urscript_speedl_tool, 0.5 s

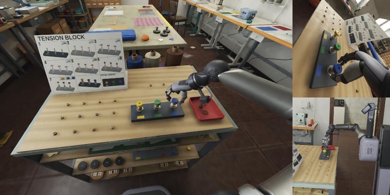R 129 382 340, 0 100 1, -88 0 47, 37, tips 13 15 105, 20 64 106, 5 65 105, -8 34 55. Base. Head -7 47. Camera 472, 0 73 68, 100 0 0

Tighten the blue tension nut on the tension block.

speedl(in_tool([0.000, 0.000, 0.000, 0.00, 0.00, 0.00]), a=5)
rq_move(176)
set_thumb([-0.001, 0.013, 0.000])
set_index([0.000, -0.017, 0.000])
set_middle([0.000, -0.015, 0.000])
set_ring([0.000, 0.000, 0.000])
set_base([0.000, 0.000, 0.000])
set_head([0.00, 0.00])
